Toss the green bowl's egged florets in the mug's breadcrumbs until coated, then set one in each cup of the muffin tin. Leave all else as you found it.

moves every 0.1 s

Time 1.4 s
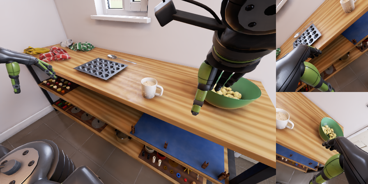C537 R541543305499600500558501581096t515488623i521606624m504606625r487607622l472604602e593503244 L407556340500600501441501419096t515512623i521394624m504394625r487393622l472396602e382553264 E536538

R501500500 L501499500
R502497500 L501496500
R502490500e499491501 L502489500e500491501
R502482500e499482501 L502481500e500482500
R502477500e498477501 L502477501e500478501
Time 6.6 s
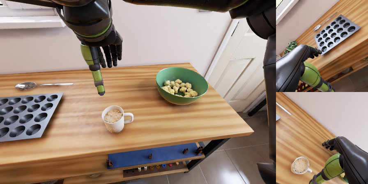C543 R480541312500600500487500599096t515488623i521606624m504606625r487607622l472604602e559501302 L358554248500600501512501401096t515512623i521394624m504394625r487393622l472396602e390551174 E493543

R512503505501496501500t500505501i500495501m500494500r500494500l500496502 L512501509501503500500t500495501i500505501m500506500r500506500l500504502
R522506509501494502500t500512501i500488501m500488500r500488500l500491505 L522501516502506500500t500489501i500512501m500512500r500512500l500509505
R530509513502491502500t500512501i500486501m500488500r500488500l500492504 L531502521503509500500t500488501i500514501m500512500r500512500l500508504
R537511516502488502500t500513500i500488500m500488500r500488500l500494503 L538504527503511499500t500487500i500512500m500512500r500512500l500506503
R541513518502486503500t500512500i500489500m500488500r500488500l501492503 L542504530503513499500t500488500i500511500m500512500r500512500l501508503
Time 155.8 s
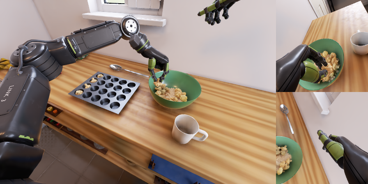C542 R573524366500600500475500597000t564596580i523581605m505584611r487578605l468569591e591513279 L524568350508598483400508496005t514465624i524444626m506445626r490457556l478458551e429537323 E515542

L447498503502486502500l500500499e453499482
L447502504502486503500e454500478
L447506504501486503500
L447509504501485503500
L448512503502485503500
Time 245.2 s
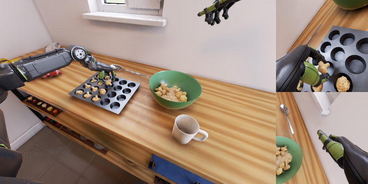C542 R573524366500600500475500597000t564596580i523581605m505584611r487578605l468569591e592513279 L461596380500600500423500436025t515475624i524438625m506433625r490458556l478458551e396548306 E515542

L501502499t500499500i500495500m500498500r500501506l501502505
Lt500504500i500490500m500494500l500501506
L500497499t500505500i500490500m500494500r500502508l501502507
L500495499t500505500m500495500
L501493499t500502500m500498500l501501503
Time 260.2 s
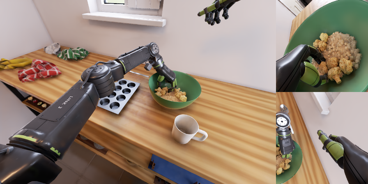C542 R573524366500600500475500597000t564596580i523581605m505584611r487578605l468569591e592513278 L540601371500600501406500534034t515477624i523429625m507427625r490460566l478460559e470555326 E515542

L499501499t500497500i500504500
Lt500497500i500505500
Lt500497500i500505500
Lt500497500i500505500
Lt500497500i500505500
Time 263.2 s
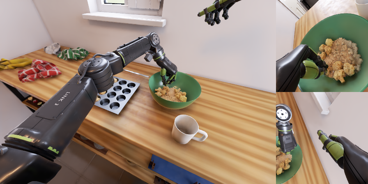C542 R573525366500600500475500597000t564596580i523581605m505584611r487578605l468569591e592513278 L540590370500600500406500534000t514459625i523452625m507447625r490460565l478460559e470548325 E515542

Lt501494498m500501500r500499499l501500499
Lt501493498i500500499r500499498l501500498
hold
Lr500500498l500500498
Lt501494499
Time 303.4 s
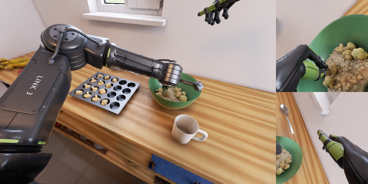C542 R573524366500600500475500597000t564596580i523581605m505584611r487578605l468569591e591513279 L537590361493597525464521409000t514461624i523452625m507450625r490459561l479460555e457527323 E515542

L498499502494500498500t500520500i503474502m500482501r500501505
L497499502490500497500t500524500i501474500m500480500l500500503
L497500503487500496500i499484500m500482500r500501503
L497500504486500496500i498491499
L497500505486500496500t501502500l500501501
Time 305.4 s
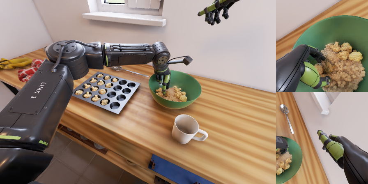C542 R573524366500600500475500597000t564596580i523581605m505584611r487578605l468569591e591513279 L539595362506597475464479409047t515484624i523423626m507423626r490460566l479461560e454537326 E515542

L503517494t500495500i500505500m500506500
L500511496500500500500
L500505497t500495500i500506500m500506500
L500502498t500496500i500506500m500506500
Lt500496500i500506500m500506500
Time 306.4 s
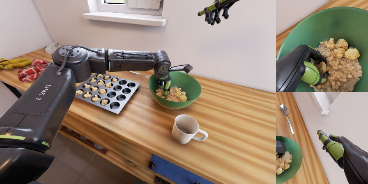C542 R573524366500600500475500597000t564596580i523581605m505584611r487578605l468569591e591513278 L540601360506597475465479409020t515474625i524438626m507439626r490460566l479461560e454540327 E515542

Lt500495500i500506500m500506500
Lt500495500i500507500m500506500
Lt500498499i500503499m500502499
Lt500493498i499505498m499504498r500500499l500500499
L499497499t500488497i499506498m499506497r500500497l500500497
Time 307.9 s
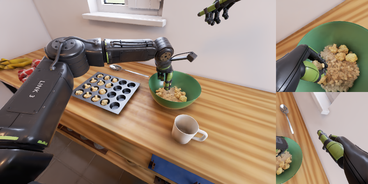C542 R573525366500600500475500597000t564596580i523581605m505584611r487578605l468569591e592513278 L540589360506597475464479409000t515460623i523450624m506450624r491459557l479460553e454534326 E515542

Ll500499500
Lt500499500l500500501
Lr500500501
Ll500501501
Lr500500501
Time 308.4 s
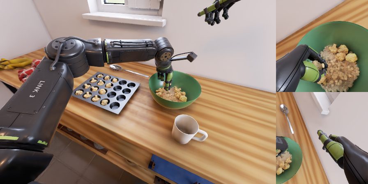C542 R573525366500600500475500597000t564596580i523581605m505584611r487578605l468569591e592513278 L540589360506597475464479409000t515461623i523450624m506450624r490458558l478459553e454534326 E515542

Lm500501500
hold
hold
Li500501500
hold
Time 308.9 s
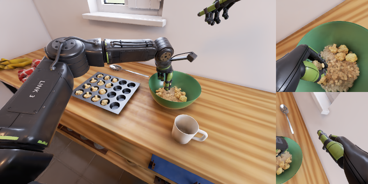C542 R573525366500600500475500597000t564596580i523581605m505584611r487578605l468569591e592513278 L540589360506597475464479409000t515461623i523450624m506450624r490458559l478460554e454534326 E515542

hold
hold
hold
hold
hold
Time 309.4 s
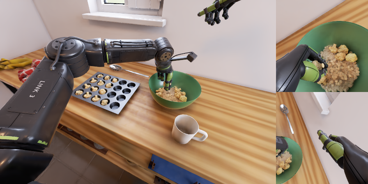C542 R573525366500600500475500597000t564596580i523581605m505584611r487578605l468569591e592513278 L540589360506597475464479409000t515461623i523450625m506450624r490458559l478460554e454534326 E515542

hold
L496494499
L491489499501500501500
L482480499503500502500
L473472499505501504500
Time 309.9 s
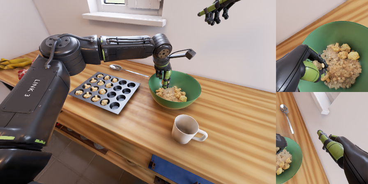C542 R573525366500600500475500597000t564596580i523581605m505584611r487578605l468569591e591513278 L536585360505597477465480409000t515461623i523450625m506450624r490458559l478460554e450532325 E515542

L464469498505501505500
L459471498505501505500e468482491
L455479498506501505500t500498500i500502500m500502500e464485489
L452489498506500505500m500501500e462493489
L451500498506500505500e460500489
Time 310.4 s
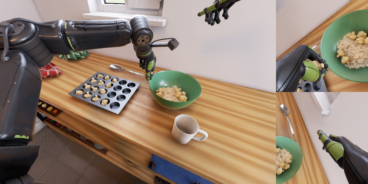C542 R573524366500600500475500597000t564596580i523581605m505584611r487578605l468569591e591513279 L512572360496599489465488407000t515461624i524450625m506451625r490458559l478460554e432523320 E515542

L450507498506501505500t500497499i499502499m500502499e459505488
L449513497506501505500m500501499e459509487
L449517497506501505500m500502499e460511485
L451517497506501505500m500501499
L452517497505501505500
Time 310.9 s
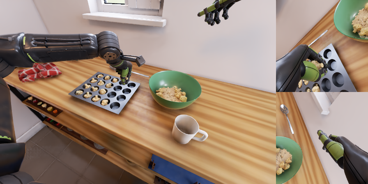C542 R573525366500600500475500597000t564596580i523581605m505584611r487578605l468569591e592513279 L484580360487599501465496407000t515461624i523451625m506451625r490458559l478460554e409529312 E515542

L458519497505501505500
L467519498504501504500
L480515498502500503500t500497499
L491510499
L498505499501500501500t501496499r500500499
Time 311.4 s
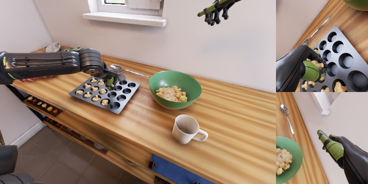C542 R573525366500600500475500597000t564596580i523581605m505584611r487578605l468569591e592513279 L469589360481598507464500407000t515460623i523451625m506451624r490458559l478460554e398536305 E515542

Lm500502499
Li500502499l501499499
L500498499
L500499499t500496498r500499499
L501506499i499503499
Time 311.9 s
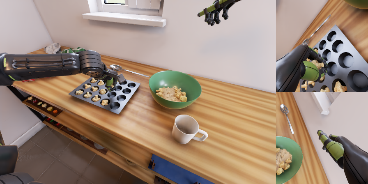C542 R573525366500600500475500597000t564596580i523581605m505584611r487578605l468569591e592513279 L468590360480598508464500407000t515460623i524451625m507451624r490458558l479459553e397536305 E515542

L502513499t500495498l500500499
L502514499r500500499e503502503
L501512499500500499500
L500507499t500498500i500499500m500499500r500501501l500500501
Lt500503501i501492501m500493501
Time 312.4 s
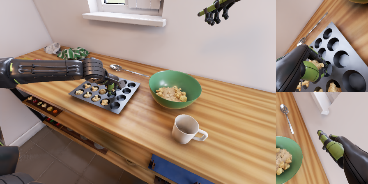C542 R573524366500600500475500597000t564596580i523581605m505584611r487578605l468569591e592513279 L469596360481598507464500407000t515460623i523451625m507451624r490458557l478459552e397538306 E515542

Lt500507501i500489501m501489501r500502507l500501505
L501499499t500506501i500492500m500491501r500501505l500501504
Lt500507501i500492500m499492500
Lm499496500r500500502l500500502
L500498499t500503500r500500502
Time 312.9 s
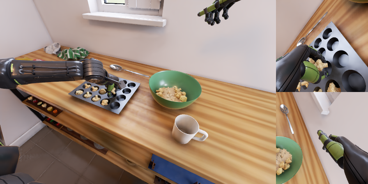C542 R573524366500600500475500597000t564596580i523581605m505584611r487578605l468569591e592513279 L469597360481598508464500407015t515468625i524438625m506438625r490460563l478460557e398538306 E515542

Lr500500502l500500502
Lr500500502
Lt500502500i500498500m500498500l501500501
Ll501501501
L501499499m500498500
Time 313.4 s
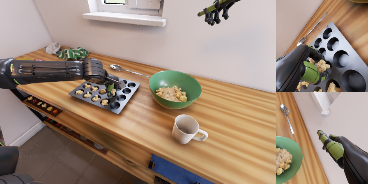C542 R573524366500600500475500597000t564596580i523581605m505584611r487578605l468569591e592513279 L469597360481598508464500407018t515470624i524436625m506437625r490460566l478460559e397538306 E515542

Lt500501500
Lt500503500i500498500m500497500
Lm500498500
Lt500502500
L500498499
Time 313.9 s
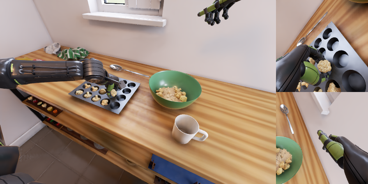C542 R573524366500600500475500597000t564596580i523581605m505584611r487578605l468569591e592513279 L469597360481598508464500407025t515473624i524433625m506433625r490460566l479461559e398538306 E515542

Lt500502500i500498500m500498500
hold
L501499498m500498500
hold
Lt500503500i500496500m500497500
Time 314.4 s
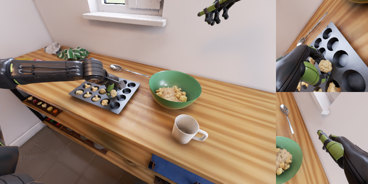C542 R573524366500600500475500597000t564596580i523581605m505584611r487578605l468569591e592513279 L469597360481598508464500407028t515475624i524432625m506431625r490460566l479461559e398538306 E515542

hold
L500499500i500495500
hold
Lt500503500i500493500m500497500
hold
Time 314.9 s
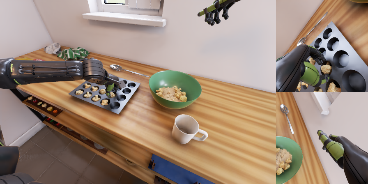C542 R573524366500600500475500597000t564596580i523581605m505584611r487578605l468569591e592513279 L469597360481598508464500407035t515478624i524428625m506428625r490460566l479461559e397538306 E515542

L501499498i500497500
hold
Lt501502500i500496501m500498500
hold
Li501496501
L501498500t500501500i501495501
L501497500
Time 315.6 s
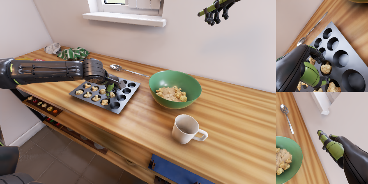C542 R573524366500600500475500597000t564596580i523581605m505584611r487578605l468569591e592513279 L469597360481598508464500407042t515482624i523426625m506424625r490460566l479461559e398538306 E515542

L501495500
L501493499i500501500
L501490498499501501500i500503499
L504488498499502501500t500501500i500502499m500499500
L512482500498504501500
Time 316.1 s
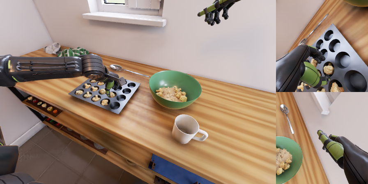C542 R573524366500600500475500597000t564596580i523581605m505584611r487578605l468569591e592513279 L469593360481598507463499407043t515482624i524424625m506424625r490460566l479461559e398537306 E515542

L520477501496507502500t500501500
L529475501494511503500
L536475501492513504500e531480516
L539475501492514504500e536480517
L540475501492515504500e537484516
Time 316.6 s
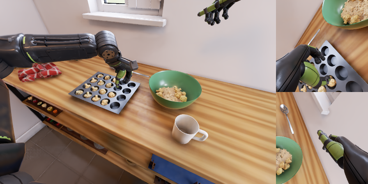C542 R573525366500600500475500597000t564596580i523581605m505584611r487578605l468569591e592513279 L485580361475597499445485418045t515483624i524423625m506423625r490460566l479461559e412528313 E515542

L540477501492515504500e539488515
L540478501492515503500e542491514
L540482500492515503500e544494513
L541486500492515504500e548497512
L542492501492514504500e551501510
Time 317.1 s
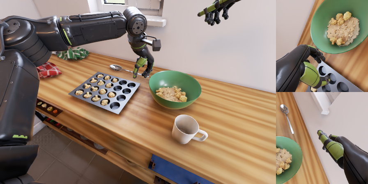C542 R573525366500600500475500597000t564596580i523581605m505584611r487578605l468569591e592513279 L505571361468594493427470439045t515483624i524423625m506423625r490460566l479461559e436523321 E515542

L543498501492514504500
L540506500493514504500
L535514500493514503500
L528523500493514503500
L523530499493514503500
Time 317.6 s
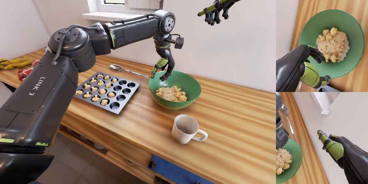C542 R573525366500600500475500597000t564596580i523581605m505584611r487578605l468569591e591513278 L528575361457590488416456469045t515483624i524423625m506423625r490460566l479461559e463530323 E515542

L517532499493512503500
L511530499495510503500
L504521499498506501500
L499512498499503500500
L497505499
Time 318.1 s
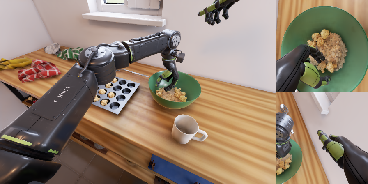C542 R573525366500600500475500597000t564596580i523581605m505584611r487578605l468569591e591513278 L533589361452587488414450487045t515483624i524423625m506423625r490460566l479461559e474539323 E515542

L498501499
Le501497499
hold
hold
hold
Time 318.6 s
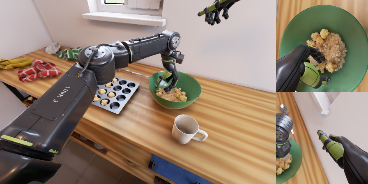C542 R573524366500600500475500597000t564596580i523581605m505584611r487578605l468569591e591513278 L533590361452587488414451487045t515483624i524423625m506423625r490460566l479461559e474539323 E515542

hold
hold
L497507496500500501500
L495515493
L492518493
